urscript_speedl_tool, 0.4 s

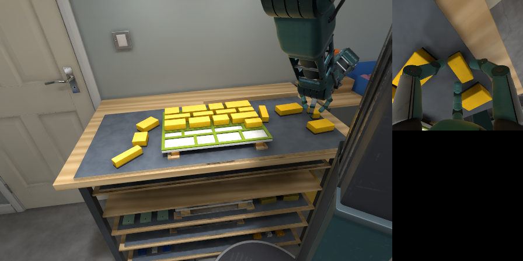R 485 479 845, 0 100 0, 47 0 -88, 57, tips 0 -36 153, 31 18 153, -32 19 153. Base. Camera 1404, -3 55 83, 100 5 0

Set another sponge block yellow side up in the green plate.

speedl(in_tool([0.000, 0.000, 0.000, 0.00, 0.00, 0.00]), a=5)
rq_move(214)
set_thumb([0.000, 0.033, 0.000])
set_index([-0.022, -0.011, 0.001])
set_middle([0.034, -0.021, 0.000])
set_base([0.000, 0.000, 0.000])
